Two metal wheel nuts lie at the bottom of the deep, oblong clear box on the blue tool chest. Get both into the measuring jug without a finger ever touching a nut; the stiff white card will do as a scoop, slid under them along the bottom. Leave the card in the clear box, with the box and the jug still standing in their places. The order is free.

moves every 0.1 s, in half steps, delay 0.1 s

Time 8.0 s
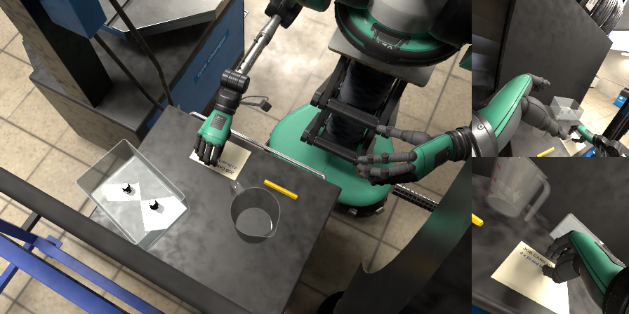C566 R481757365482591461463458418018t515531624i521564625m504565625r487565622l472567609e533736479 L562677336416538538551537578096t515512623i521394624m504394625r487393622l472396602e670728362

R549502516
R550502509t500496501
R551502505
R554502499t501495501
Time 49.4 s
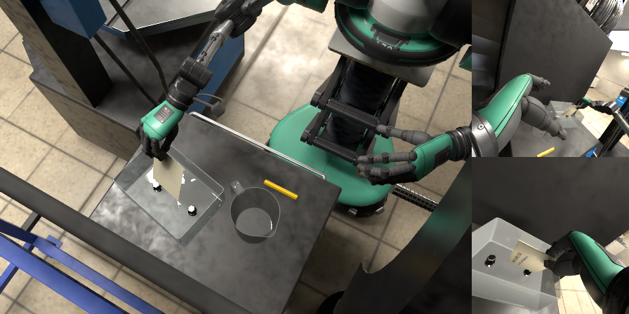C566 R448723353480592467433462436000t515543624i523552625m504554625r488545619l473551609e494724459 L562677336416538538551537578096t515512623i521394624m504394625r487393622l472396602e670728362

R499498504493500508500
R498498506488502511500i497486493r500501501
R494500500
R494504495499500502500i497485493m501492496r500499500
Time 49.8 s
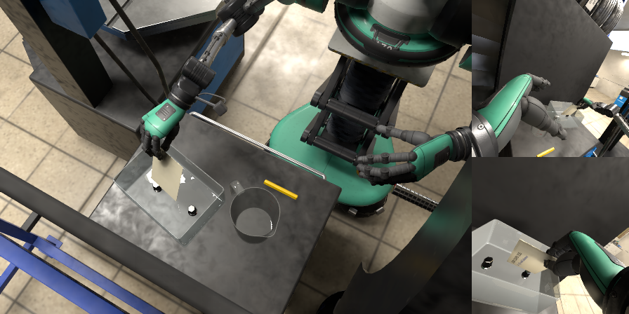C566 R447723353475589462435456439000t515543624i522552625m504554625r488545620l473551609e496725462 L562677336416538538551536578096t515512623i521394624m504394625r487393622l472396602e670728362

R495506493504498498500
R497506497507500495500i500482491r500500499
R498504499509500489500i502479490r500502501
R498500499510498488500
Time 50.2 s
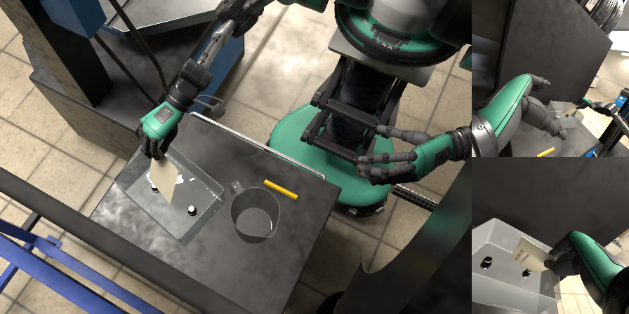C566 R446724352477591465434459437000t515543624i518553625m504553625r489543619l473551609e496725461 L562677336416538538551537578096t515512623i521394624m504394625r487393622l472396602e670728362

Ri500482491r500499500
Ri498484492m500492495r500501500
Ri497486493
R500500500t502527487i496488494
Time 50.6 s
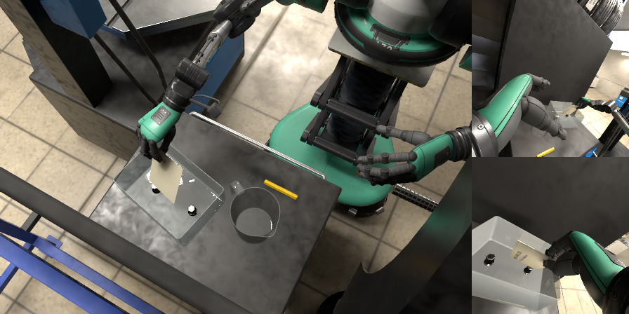C566 R446724352481593468433464435000t517542625i524551625m504553625r488545620l473551609e493723459 L562677336416538538551536578096t515512623i521394624m504394625r487393622l472396602e670728362

R500498500499500502500i497486493m500492496
R500494500493498508500i500481491m500493497r500499499
R498492499491498513500t502525488i499482492
R495494493492498512500t502526488i497484493r500501500
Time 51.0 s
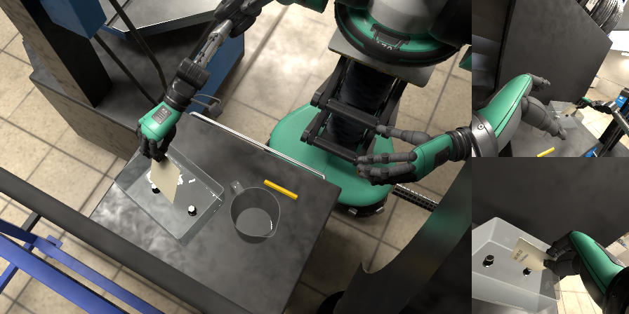C566 R446723352478591466435460435000t517543624i523553625m503553625r488545619l473551609e494724459 L562677336416538538551536578096t515512623i521394624m504394625r487393622l472396602e670728362

R492496491
Rt503525488i500481491m501494497r500501500
hold
Rt502525488i499482491r500499500
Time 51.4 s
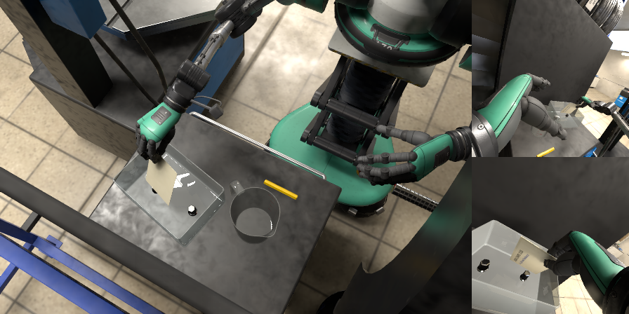C566 R445723351475590464437456436000t516543624i521553625m503553625r489546619l473551609e495724459 L562677336416538538551536578096t515512623i521394624m504394625r487393622l472396602e670728362

Ri498483492m501492496r500501501
hold
Ri500481491m501493497r500499500
R498502499i502479489
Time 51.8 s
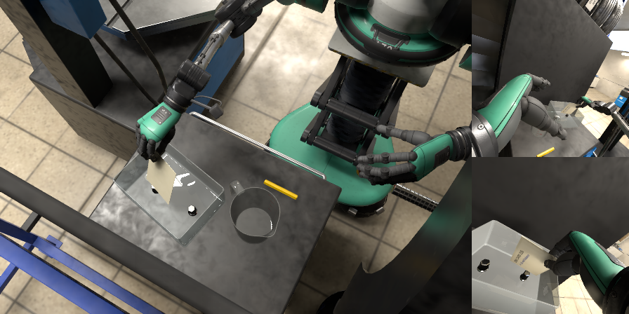C566 R445722351475590463437456436000t515544624i517553625m503553625r489545619l473551609e495724460 L562677336416538538551537578096t515512623i521394624m504394625r487393622l472396602e670728362

R497506497
R497506497i499482492m501492496
R498504499503500497500t501526488i498485493r500501500
R498504499508500491500
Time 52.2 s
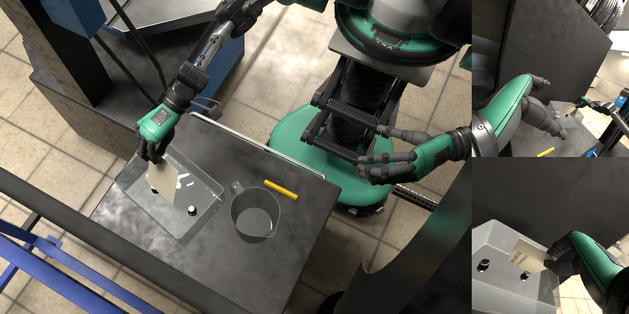C566 R444723350475590464437456436000t516543624i521553625m504554625r489544619l473551609e495724459 L562677336416538538551537578096t515512623i521394624m504394625r487393622l472396602e670728362

R497502497516500485500
R497500495521498481500i496488494m500491495
R497498495521498481500i495490495
R495498496520498480500
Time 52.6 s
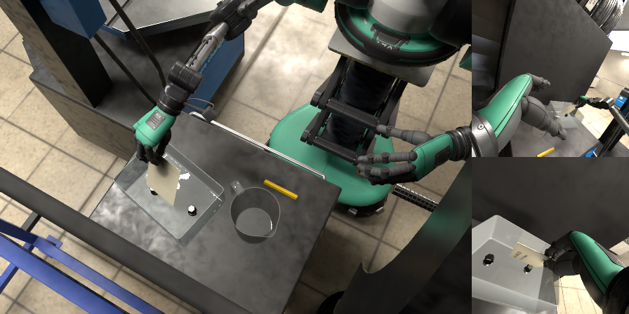C566 R444724350485595474433471431000t516543625i524552625m504554625r488545619l473551609e491721455 L562677336416538538551537578096t515512623i521394624m504394625r487393622l472396602e670728362

R495498496518498482500t502526488i497486494m501492496r500499500
R497498495513498488500i497484493
R495500493
R494502495t503529486i498481491m501490495r500499499
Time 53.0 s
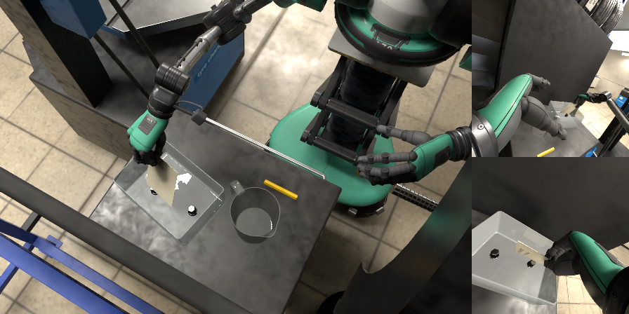C566 R444723349496599484432486428000t515543624i518554625m504554625r488545619l473551609e487717448 L562677336416538538551537578096t515512623i521394624m504394625r487393622l472396602e670728362

R494502495t504532483i502475487m501490495r500499499
Rt505536479i501473485m501489494
Rt503537478i498476487m500488494r500500501
R498504499i497478488
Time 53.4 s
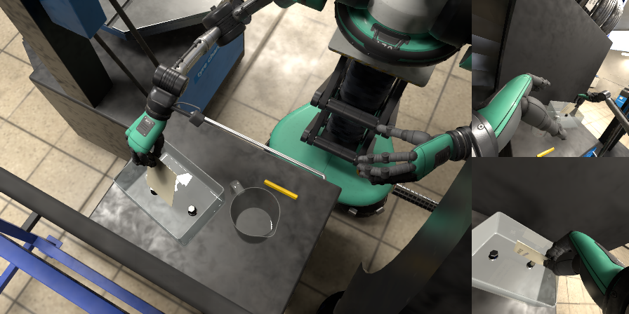C566 R443723349496599484432486428000t517543624i522552625m505553624r488544618l473551609e486717446 L562677336416538538551537578096t515512623i521394624m504394625r487393622l472396602e670728362

Rt503537478
Rm502490495r500501500
R502506504499500502500
R505508507493500505500
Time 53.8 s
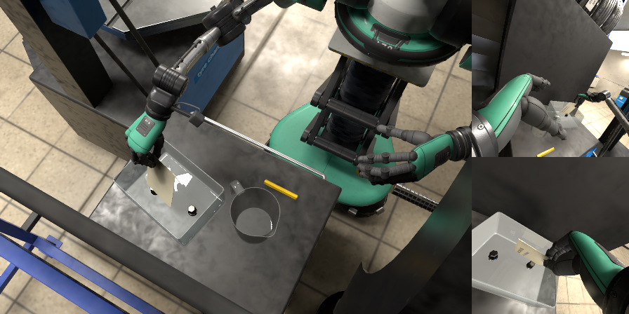C566 R443723348495599484432485428000t517543624i522553625m503553625r488544619l473551609e486717446 L562677336416538538551537578096t515512623i521394624m504394625r487393622l472396602e670728362

R506510508492500506500t502537478m502489494r500499500
R506510505492500506500e506506526
R500508500
R494506495499500502500r500501500
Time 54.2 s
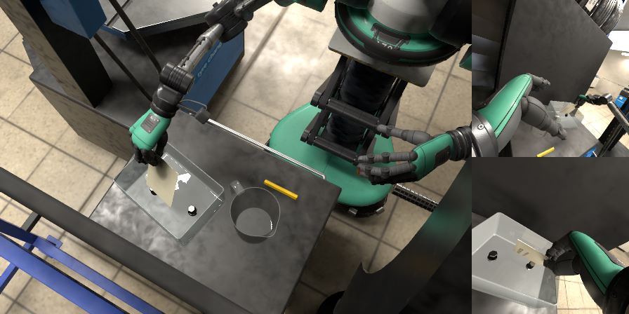C566 R444724350491597479433478429000t517543624i522553625m504553624r488544619l473551609e488718451 L562677336416538538551537578096t515512623i521394624m504394625r487393622l472396602e670728362

R495506493
hold
Rm500488494r500499500
hold
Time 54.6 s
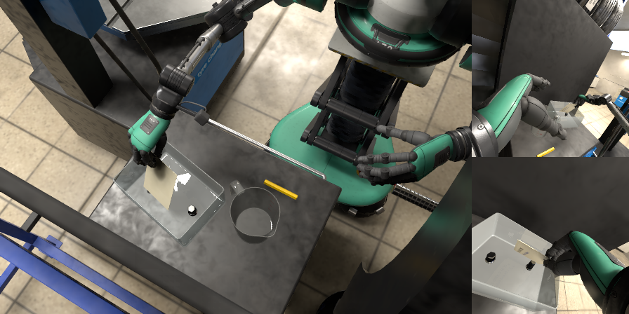C566 R443724349490597479433478429000t517543624i522553625m504554625r488545619l473551609e488718451 L562677336416538538551536578096t515512623i521394624m504394625r487393622l472396602e670728362

R500504500
Rm503490495r500501500
hold
hold
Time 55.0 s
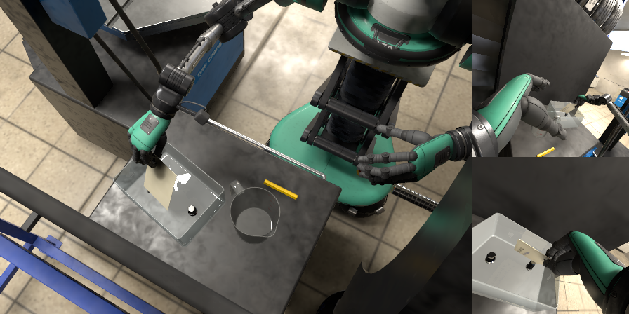C566 R443724349490597478433477429000t517543624i522553625m504554625r488544619l473551609e488718451 L562677336416538538551537578096t515512623i521394624m504394625r487393622l472396602e670728362

Rt501536479m500488494r500499500
hold
R498504496497500500500
R495506493495500503500m502489495r500501500
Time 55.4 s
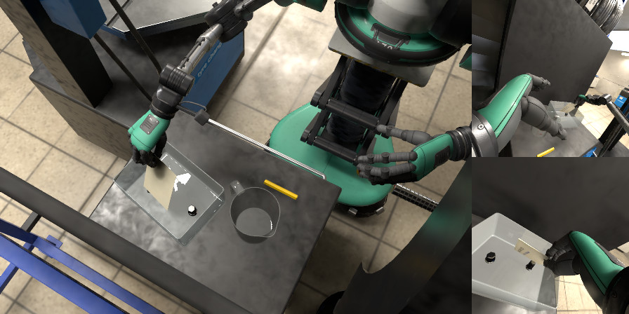C566 R443724349490597478433477429000t517543624i522553625m502553624r488544619l473551609e488718451 L562677336416538538551537578096t515512623i521394624m504394625r487393622l472396602e670728362

R494508492492500506500
R494508492491500508500
R494506492489500509500m502489494r500499500
R494506495489500509500t499531484i497480490m502491495r500499500
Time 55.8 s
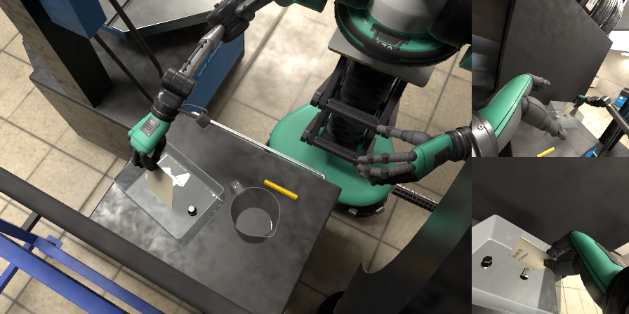C566 R441726347484595472434469431000t516544624i522553625m502553625r488545620l473551609e490720452 L562677336416538538551536578096t515512623i521394624m504394625r487393622l472396602e670728362

R494508495491500508500t498525488i498483492m502492496r500501500
R495506493491500508500r500502501
R494494492488500511500i500481491
R492480491485500514500i503479489r500499500
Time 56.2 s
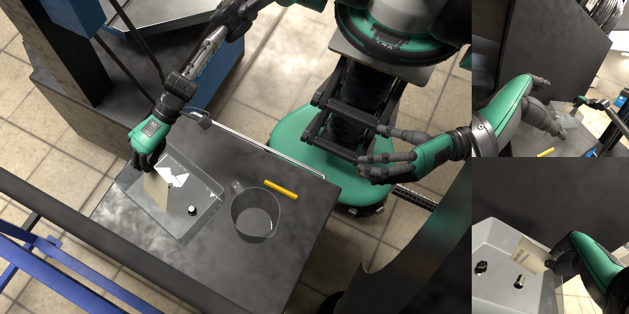C566 R440727345480592466436461433000t514544624i516553625m504553625r488545620l473551609e491722453 L562677336416538538551537578096t515512623i521394624m504394625r487393622l472396602e670728362

R494468495487500512500
R500460500i501480490
R504468495499496502500i499482492
R507484485507488498500
